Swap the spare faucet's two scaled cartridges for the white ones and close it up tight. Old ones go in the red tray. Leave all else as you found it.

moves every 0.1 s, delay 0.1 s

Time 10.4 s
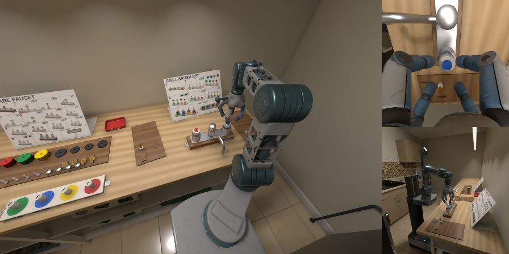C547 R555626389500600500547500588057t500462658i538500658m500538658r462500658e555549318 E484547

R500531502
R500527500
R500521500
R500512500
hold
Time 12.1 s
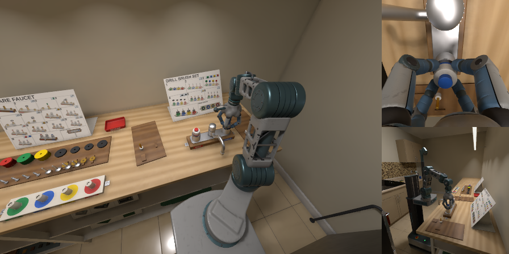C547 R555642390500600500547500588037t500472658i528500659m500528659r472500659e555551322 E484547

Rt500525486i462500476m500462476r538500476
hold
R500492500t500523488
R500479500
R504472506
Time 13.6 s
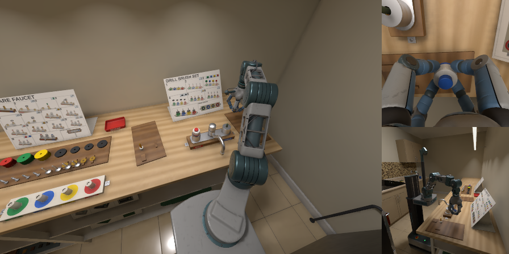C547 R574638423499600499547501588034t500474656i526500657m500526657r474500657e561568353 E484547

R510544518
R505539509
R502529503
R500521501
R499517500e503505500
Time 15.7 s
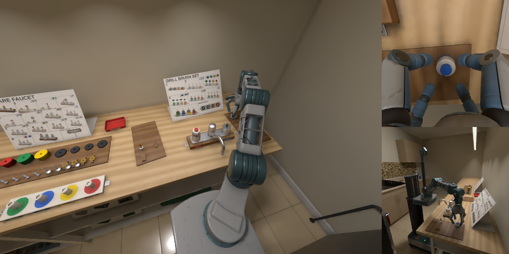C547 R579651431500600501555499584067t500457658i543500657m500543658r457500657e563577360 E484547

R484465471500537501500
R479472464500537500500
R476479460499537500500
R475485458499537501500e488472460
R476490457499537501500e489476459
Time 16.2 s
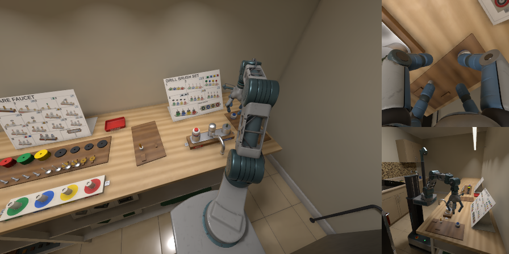C547 R570634416500600501595499532067t500457658i543500657m500543658r457500657e556560345 E484547

R476496456499537501500e487480460
R474502457499537501500e486484462
R478509463499534500500e488490468
R483516471499528500500
R490526483499517501500
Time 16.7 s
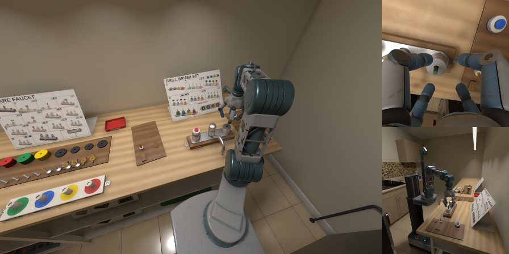C547 R557633392500600501592500462067t500457658i543500657m500543658r457500657e549549322 E484547

R496534494499506501500
R500535499
R500530500
R500518500
hold
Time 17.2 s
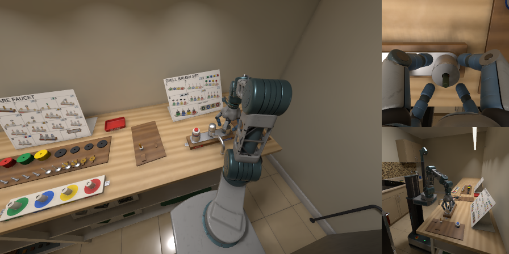C547 R555648389500600500588500453067t500457658i543500657m500543658r457500657e548550325 E484547

hold
hold
Rt500505500i495500500m500495500r505500500
hold
Rt500505500i495500500m500495500r505500500
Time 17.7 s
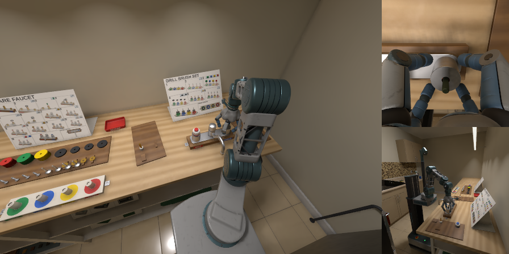C547 R555650389500600500588500453065t500458658i542500657m500542658r458500657e549550326 E484547

Rt500505500i495500500m500495500r505500500
Rt500505500i495500500m500495500r505500500
Rt500505500i495500500m500495500r505500500
Rt500505500i495500500m500495500r505500500
Rt500505500i495500500m500495500r505500500
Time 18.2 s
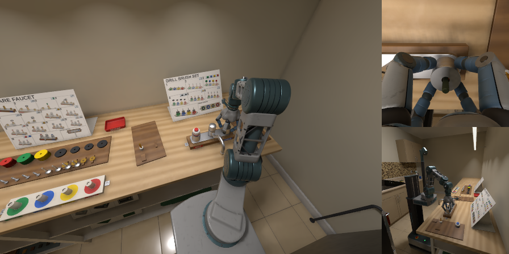C547 R555650390500600500588500453049t500466658i534500657m500534658r466500657e549550326 E484547

Rt500502499i498500499m500498499r501500499
Rt500511496i484500494m500484494r515500494
Rt500520490i470500485m500470485r529500485
Rt500526487i462500479m500461478r538500479
R500498500
R500489500t500524488r536500480
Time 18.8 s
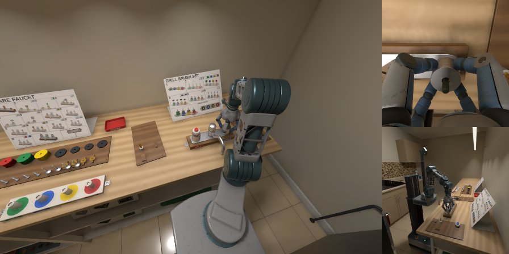C547 R555650389500600500588500453043t500469657i532500657m500532657r469500656e549550326 E484547

R500479500
R500471500
R500467500
R500466500
R501467501
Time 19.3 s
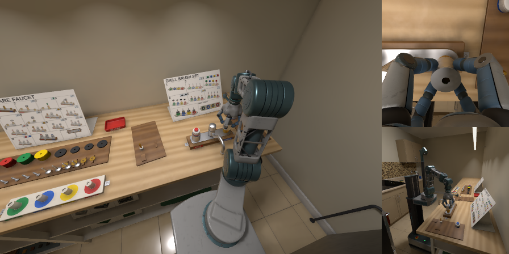C547 R555639390500600501588501453043t500469656i531500657m500532657r469500656e548549321 E484547

R511474507
R522481514
R533489521
R540495525
R543501527
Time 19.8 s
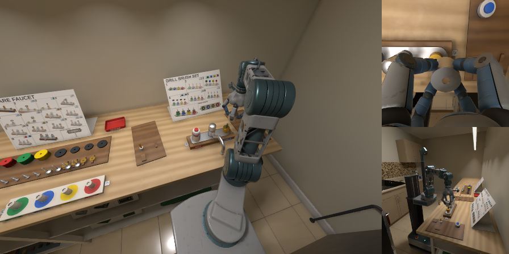C547 R563626395500600500588501453043t500470656i531500657m500532657r469500656e550550325 E484547

R543505527
R542509526
R541513526
R540517525
R538522524
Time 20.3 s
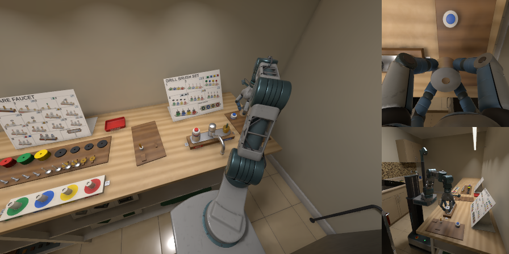C547 R586629409499600500588501453043t500470656i531500657m500532657r469500656e562559341 E484547

R534529522
R529535519
R520540514
R512540508e511517510
R505532504e507509505
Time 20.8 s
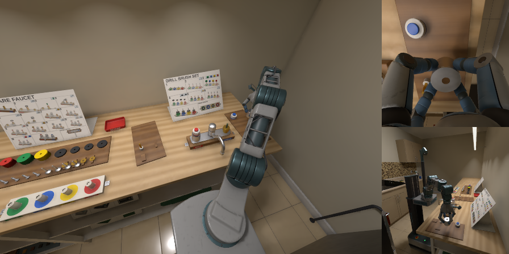C547 R602645419499600499588501453043t500470656i531500657m500532657r469500656e572573354 E484547

R501523501e503504502
R499517501
R499515500
R500509500
hold
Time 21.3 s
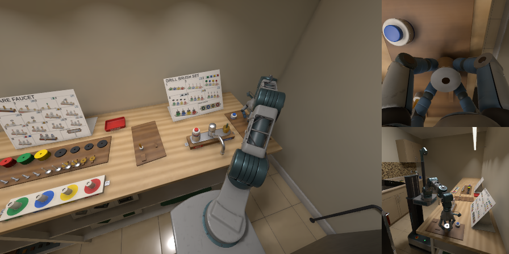C547 R603658420500600500588500453043t500470656i531500657m500532657r469500656e575577356 E484547

hold
R499501500500501500500t500518492i471501485m500470485r528501486
R499501500500503500500t500506498i490500497m500489497r510500497
R500501500500504500500t500499500i501500500m500501500r499500500
R500500500500504500500t500497500i503500500m500503500r497500500
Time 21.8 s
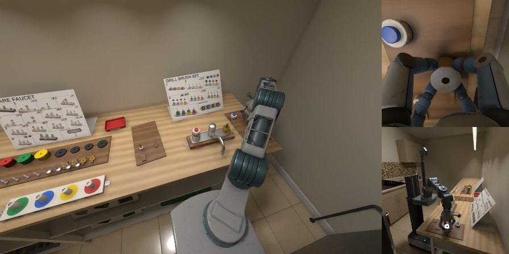C547 R603659420500600500587500451045t500468657i532500657m500532657r468500657e574577356 E484547

R500497500t500496500i505500500m500505500r495500500
R500492500500500500500t500492500i508500500m500508500r492500500
R500483500500497500500m500506500
R499475499500495500500i504500500
R493464495500496500500
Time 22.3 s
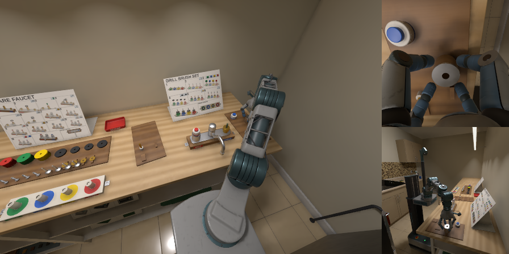C547 R603654420500600501587500451062t500460657i541500657m500540658r460500657e574576355 E484547

R484457490
R472460483
R463468477
R457477473
R455483472e477473468
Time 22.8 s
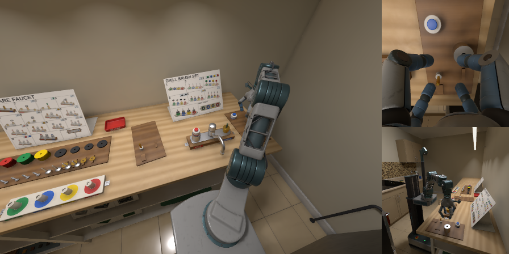C547 R591635412500600501588500453063t500459657i541500657m500541657r459500657e566563346 E484547

R454489471
R454493470
R452498470
R452502471
R459509475
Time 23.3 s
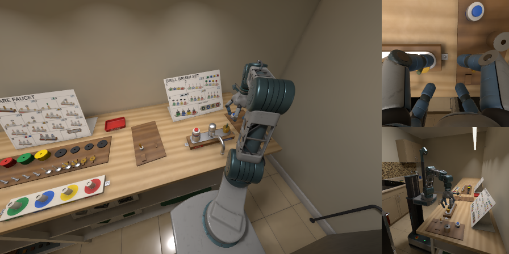C547 R566631397501600501588500453063t500459657i541500657m500541657r459500657e553551328 E484547

R468516480
R481522488
R493525495
R499527499
R501527500
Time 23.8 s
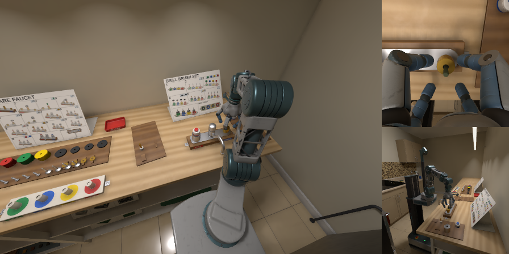C547 R555641389500600500588500453063t500459657i541500657m500541657r459500657e547549322 E484547

R500523500
R500518501
R500510500
hold
hold
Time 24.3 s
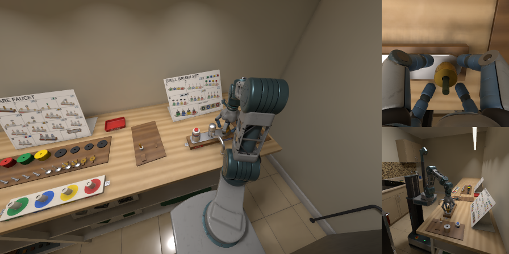C547 R555651389500600500588500453063t500459657i541500657m500541657r459500657e548551327 E484547

R500500500
Rt500504500i495500500m500495500r504500500
hold
Rm500495500
Rt500504500i495500500m500495500r504500500
Ri495500500m500495500r504500500
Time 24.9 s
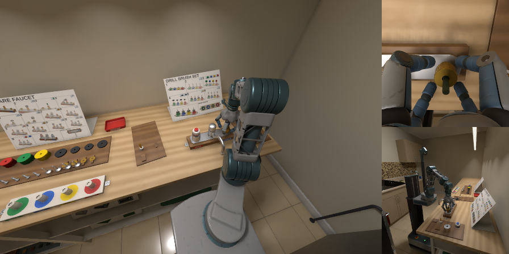C547 R555651390500600500588500453055t500463657i537500657m500537657r462500657e548550327 E484547

Rt500504500m500495500
Rt500504500i495500500m500495500r504500500
Ri495500500m500495500r504500500
Rt500504500m500495500
Rt500504500i495500500m500495500r504500500
